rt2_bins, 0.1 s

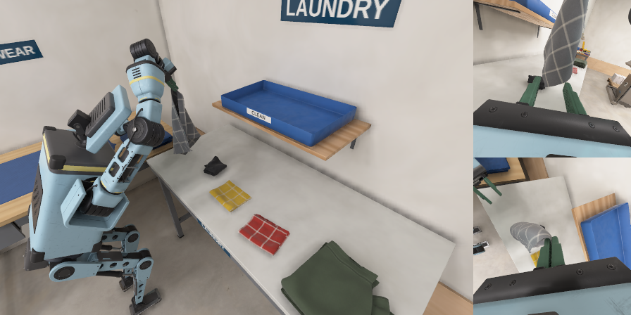R 542 -91 516, 50 19 -84, 86 -9 50, 2. L 475 114 211, 45 -89 -7, -89 -46 1, 45. Base. Camera 138 -1071 860, 48 65 -59, 78 -62 -6

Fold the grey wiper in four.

0 128 128 128 128 128 128 249 128 128 128 128 128 128 150 128 128 128
